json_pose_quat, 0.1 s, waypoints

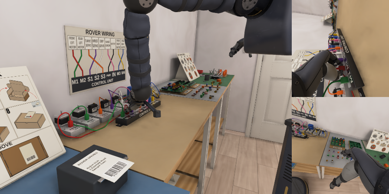R 465 -277 289, -13 32 -94, 92 39 0, 96, tips 15 -12 123, 21 106 124, 4 106 125, -13 107 122, -28 104 102. L 368 491 43, 60 40 -70, -65 75 -12, 0, tips 9 -38 123, 16 -61 126, 7 -45 63, -10 -43 56, -22 -42 51. Base. Camera -440 760 335, 88 -39 -25, -40 -92 2
{"right": {"position": [0.465, -0.277, 0.289], "rotation": [0.144, -0.544, -0.821, -0.098], "gripper": 0.096, "thumb": [0.015, -0.012, 0.123], "index": [0.021, 0.106, 0.124], "middle": [0.004, 0.106, 0.125], "ring": [-0.013, 0.107, 0.122], "little": [-0.028, 0.104, 0.102]}, "left": {"position": [0.368, 0.491, 0.043], "rotation": [0.382, -0.344, 0.854, 0.081], "gripper": 0.000, "thumb": [0.009, -0.038, 0.123], "index": [0.016, -0.061, 0.126], "middle": [0.007, -0.045, 0.063], "ring": [-0.010, -0.043, 0.056], "little": [-0.022, -0.042, 0.051]}, "base": [0.000, 0.000, 0.000]}

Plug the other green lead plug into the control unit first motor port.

{"right": {"position": [0.466, -0.274, 0.290], "rotation": [0.144, -0.544, -0.821, -0.097]}, "left": {"position": [0.367, 0.496, 0.033], "rotation": [0.379, -0.347, 0.854, 0.086], "thumb": [0.019, -0.071, 0.106], "index": [0.022, -0.024, 0.106], "ring": [-0.011, -0.043, 0.056], "little": [-0.021, -0.041, 0.052]}, "base": [0.000, 0.000, 0.001]}
